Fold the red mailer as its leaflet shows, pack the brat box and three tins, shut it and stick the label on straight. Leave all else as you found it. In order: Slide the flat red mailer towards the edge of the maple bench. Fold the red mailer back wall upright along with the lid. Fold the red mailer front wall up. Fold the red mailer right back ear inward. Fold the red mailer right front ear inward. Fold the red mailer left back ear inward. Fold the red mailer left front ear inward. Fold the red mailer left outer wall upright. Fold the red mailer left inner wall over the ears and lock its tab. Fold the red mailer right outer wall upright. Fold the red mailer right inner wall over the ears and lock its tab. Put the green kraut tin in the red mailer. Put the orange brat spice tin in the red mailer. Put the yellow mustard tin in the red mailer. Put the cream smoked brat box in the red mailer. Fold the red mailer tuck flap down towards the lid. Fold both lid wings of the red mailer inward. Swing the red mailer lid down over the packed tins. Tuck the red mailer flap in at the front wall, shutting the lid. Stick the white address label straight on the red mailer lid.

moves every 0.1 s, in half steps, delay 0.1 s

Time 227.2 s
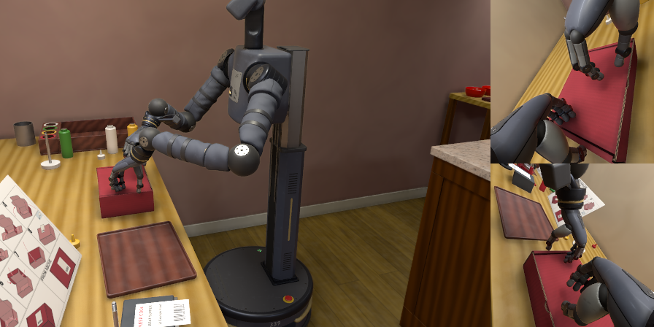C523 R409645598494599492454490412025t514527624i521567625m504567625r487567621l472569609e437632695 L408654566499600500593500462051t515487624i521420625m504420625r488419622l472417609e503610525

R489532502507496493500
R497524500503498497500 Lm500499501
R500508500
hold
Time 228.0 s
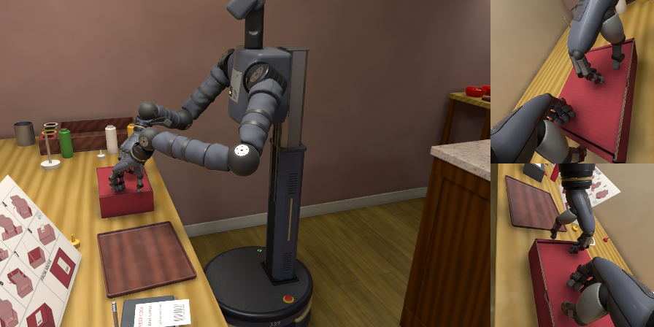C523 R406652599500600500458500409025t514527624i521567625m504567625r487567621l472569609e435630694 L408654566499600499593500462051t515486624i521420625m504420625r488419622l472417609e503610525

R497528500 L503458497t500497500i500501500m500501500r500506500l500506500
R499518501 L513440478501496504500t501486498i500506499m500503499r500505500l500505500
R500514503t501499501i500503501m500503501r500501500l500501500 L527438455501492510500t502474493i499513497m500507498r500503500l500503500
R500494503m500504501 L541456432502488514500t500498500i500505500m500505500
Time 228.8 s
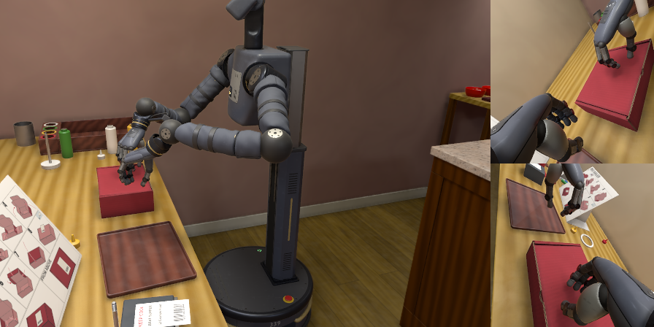C523 R404645600500600500461500408025t515527624i521567625m504568625r487567621l473570609e433628694 L421638545484599500595516475028t515474624i521432625m504430625r488431622l472429609e525595515

R445410525500474500500 L556482413502484520500
R437412526500472500500 L555484414500484518500
R439414525500472500500 L554482413500484518500
R445420522500474500500 L552482417500484518500
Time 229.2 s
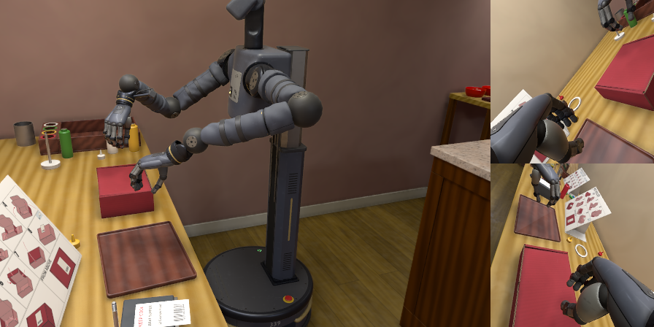C523 R392625605500600500480500402025t515527625i521567625m504567625r487567621l473570609e422616694 L433634526470595497595530486029t515475624i521431625m504431625r488431622l472429609e542569513

R449426521500476500500 L550484424500486518500
R456436517500478500500 L553486424500486518500
R467448514500482500500e476448497 L558486417502486517500
R480468510500490500500e483462502 L558486414502484517500e534480518
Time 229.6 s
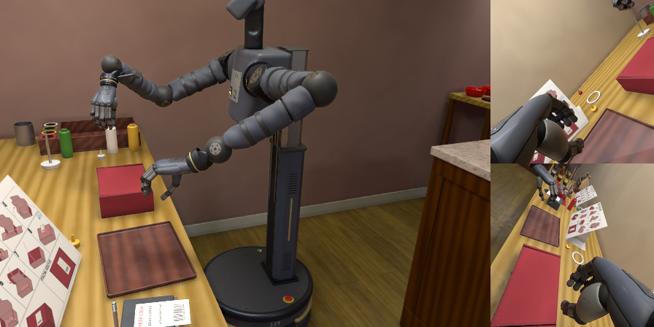C523 R382610609500600500497500400025t515527625i521567625m504567625r487567621l473570609e415603692 L444630508457590494590543497029t515475624i521431625m504431625r488431622l472429609e552556517

Re493482504 L558488414500484518500e530488516
R499500501 L556484413500484521500
R500500500500500500500 L558486412500484518500
L555484411500484518500
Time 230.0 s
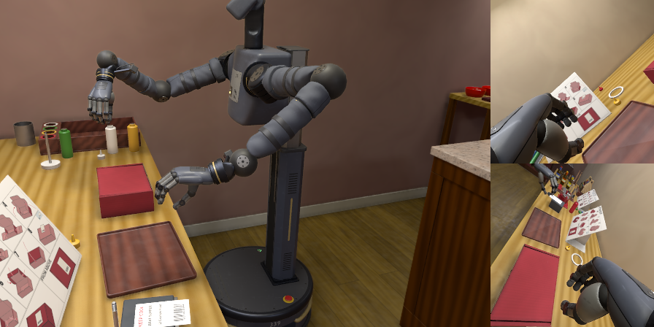C523 R380607610500600499500499400025t515527625i521567625m504567625r487567621l473570609e413598692 L456627489445583489583556507029t515475624i521431625m504431625r488431622l472429609e558552521

L556484413500484518500
L556484413502484520500
L556484413502484520500
L555484414500482518500
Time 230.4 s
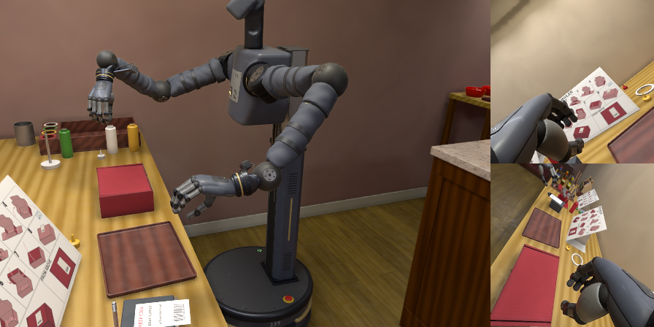C523 R380607610500600500500500400025t515527625i521567625m504567625r487567621l473570609e413598692 L468623470435574482572567517029t515475624i521431625m504431625r488431622l472429609e559552521

L555484414500482518500
R500500500 L555484414500484521500
L556486413500484521500
L556486413500484518500
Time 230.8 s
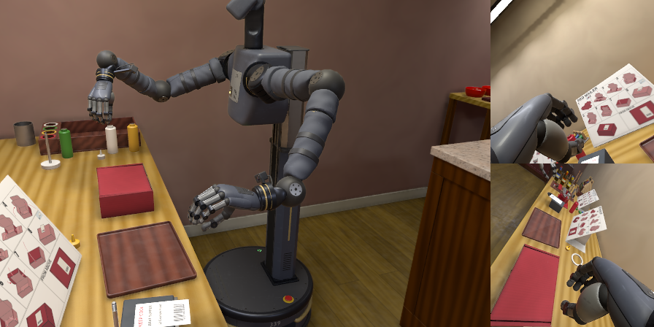C523 R380607610500600500500500400025t515527625i521567625m504567625r487567621l473570609e413598692 L480619450427564474559577526029t515475624i521431625m504431625r488431622l472429609e557556520

L554486413500482518500
L531498420502484517500
L493518429499488514500
L466530450499492508500
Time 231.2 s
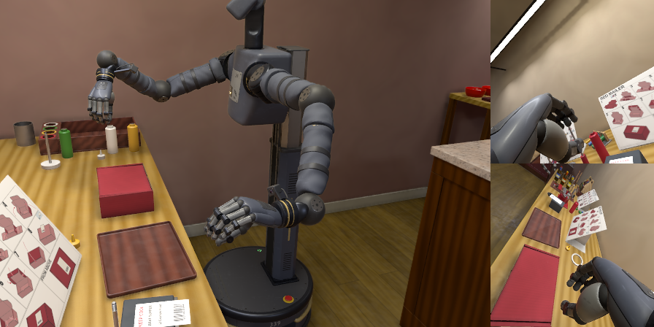C523 R380607610500600500500500400025t515527625i521567625m504567625r487567621l473570609e413598692 L489617432423554467545584532029t515475624i521431625m504431625r488431622l472429609e550565516

L456530475
L468520491
L486508499
hold
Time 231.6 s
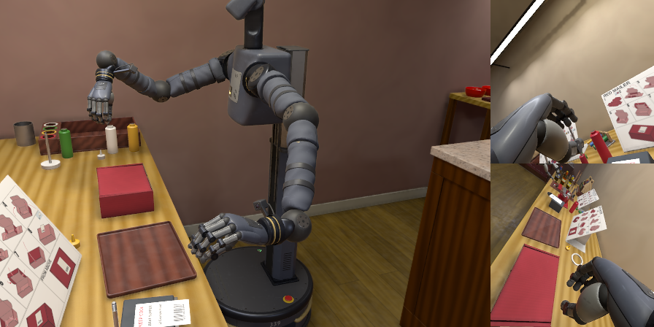C523 R380607610500600500500500400025t515527625i521567625m504567625r487567621l473570609e413598692 L482622427422552465542585533029t515475624i521431625m504431625r488431622l472429609e541576513

hold
hold
R500504500 L499504501
R500514500e499514499 L501512501e500512500
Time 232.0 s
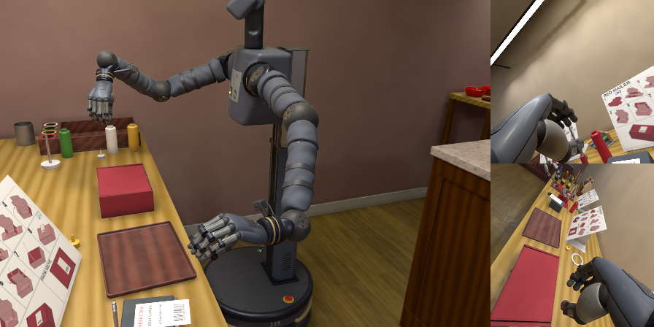C523 R380607610500600500500500400025t515527625i521567625m504567625r487567621l473570609e413598692 L482622427422552465542585533029t515475624i521431625m504431625r488431622l472429609e541576513

R500528500e499528499 L501526501e503528500
R500540500e499540499 L500540500e501540501
R500548500e500546500 L500550500e497548500
R500554500e503550500 L497554500e494552500
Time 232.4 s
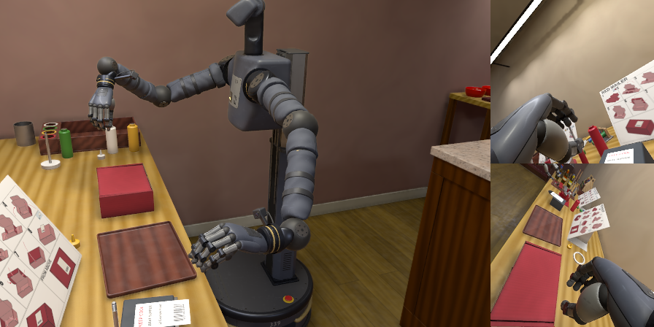C523 R380614610500600500500500400025t515527625i521567625m504567625r487567621l473570609e413603692 L482630427422552465542585533029t515475624i521431625m504431625r488431622l472429609e541582513

R499548501e501546501 L500548500e497548500
R500544503e500544500 L501544501e497544500
R501542501e500542500 L501540501e500542500
R501538501e499538499 L500538500e503538500
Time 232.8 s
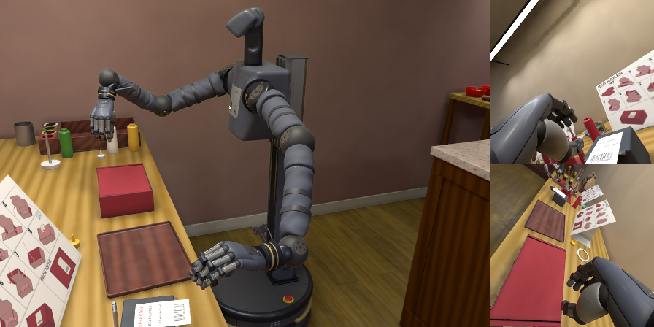C523 R380625610500600500500500400025t515527625i521567625m504567625r487567621l473570609e413614692 L482640427422552465542585533029t515475624i521431625m504431625r488431622l472429609e540593513

R500538500e499540499 L500540500e500540500
R500542500e499542499 L500540500e500542500
R500544500e500542500 L500542500e500544500
R500542500e500540500 L500542500e500542500
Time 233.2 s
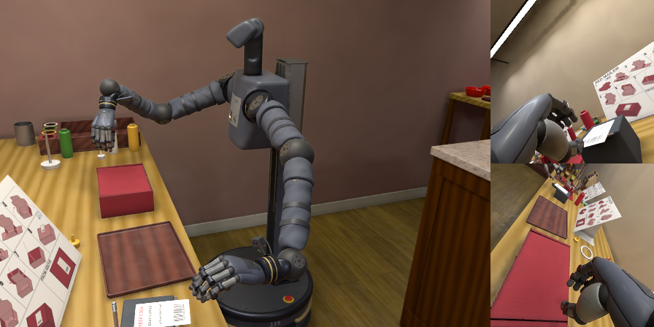C523 R380634610500600500500500400025t515527625i521567625m504567625r487567621l473570609e413623692 L482649427422552465542585533029t515475624i521431625m504431625r488431622l472429609e540602513

R500538500e500538500 L500538500e500538500
R501532501e499536499 L500532500e504532499
R501520501e497526497 L500520500e508522501
hold
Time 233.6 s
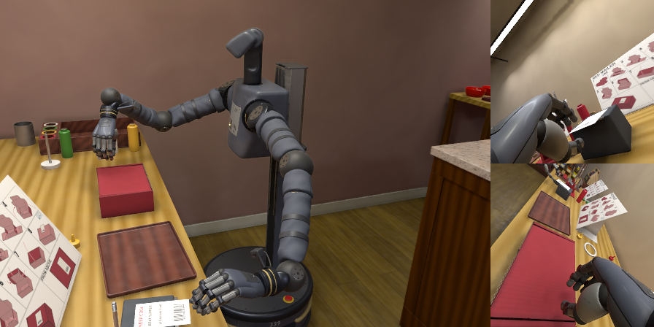C523 R380642610500600500500500400025t515527625i521567625m504567625r487567621l473570609e413631692 L481657427422552465542585533029t515475624i521431625m504431625r488431622l472429609e540610513

hold
hold
hold
hold
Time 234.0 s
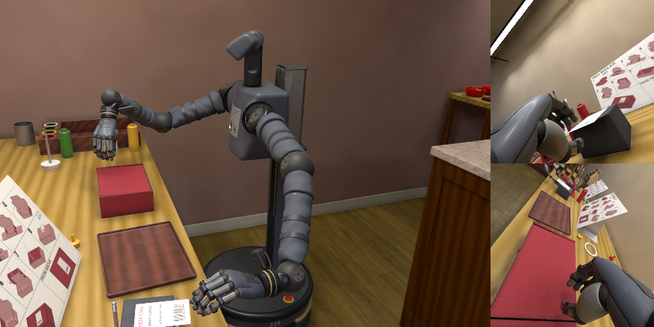C523 R380642610500600500500500400025t515527625i521567625m504567625r487567621l473570609e413633692 L482657427422552464542585533029t515475624i521431625m504431625r488431622l472429609e541611513

L483502499r500503500l500503500
L466502495501498501500t500495499i500502499m500502499
L457502493t500497500i500503500m500503500
L462502493t500496500i500502500m500501500
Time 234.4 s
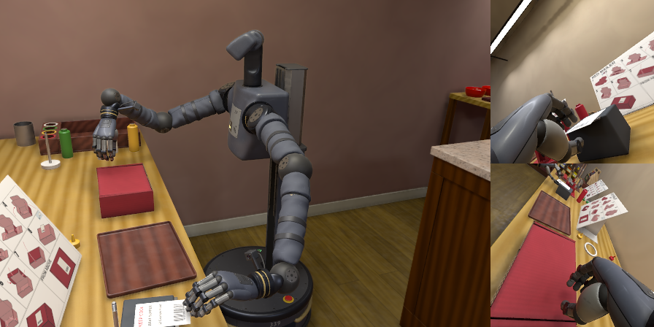C523 R380642610500600500500500400025t515527625i521567625m504567625r487567621l473570609e413633692 L477658426422552464541585534025t515473624i521433625m504432625r488433622l472431609e539612513

L476502497t501491498i500505499m500502499
Lt500499500i499500500m500501500
Lt500495499i500502500m500503500
Lt499503501i500498501m500499501r500504500l500505500
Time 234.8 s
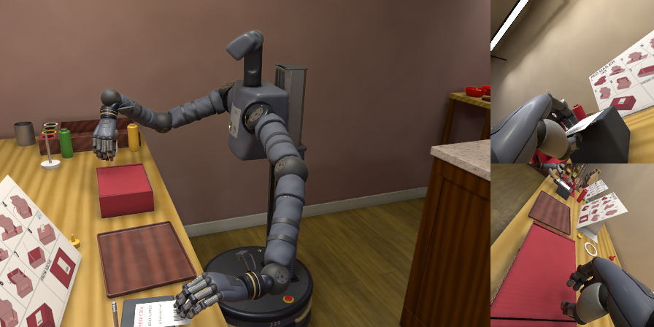C523 R380642610500600500500500400025t515527625i521567625m504567625r487567621l473570609e413633692 L473658425422552464541585534018t516468623i521435625m504434625r488434622l472432609e537614513

Lt500496500i500502500m500501500r500505500
Lt500500501i500503500m500505500r500505500l500506500
Lt500498501i500504500m500505500r500505500l500506500
Lt499498501i500504500m500505500r500505500l500506500
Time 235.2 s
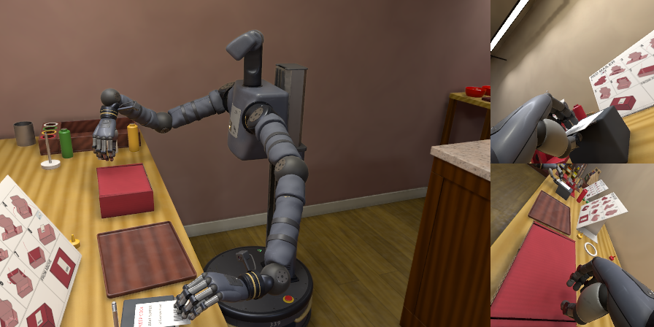C523 R380642610500600500500500400025t515527625i521567625m504567625r487567621l473570609e413633692 L473658425422552464541585534013t515466624i521438625m504438625r488439622l472438609e537614513

Lt500497500i500504500m500505500r500505500l501506500
Lt500495500i500504500m500505500r500505500l501506500
Lt500495500i500504500m500505500r500501500
Lt500500499i500504500m500500499
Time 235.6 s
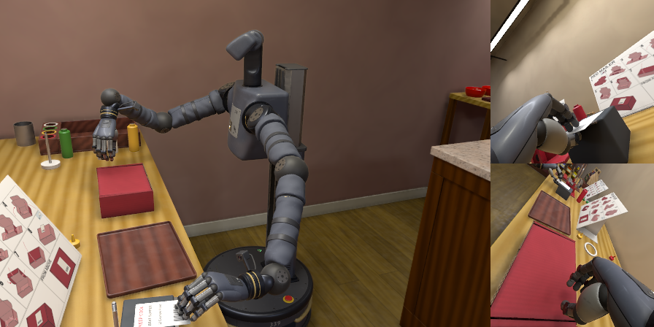C523 R380642610500600500500500400025t515527625i521567625m504567625r487567621l473570609e413633692 L473658425422552464541585534006t515464625i521443625m504443626r488443623l473446610e537614513

Lt500500499i500504500m500500499
Li500504500
Lt500497500i500501500m500501500r500501499
Lt501491497i500503498m500503499r500502499
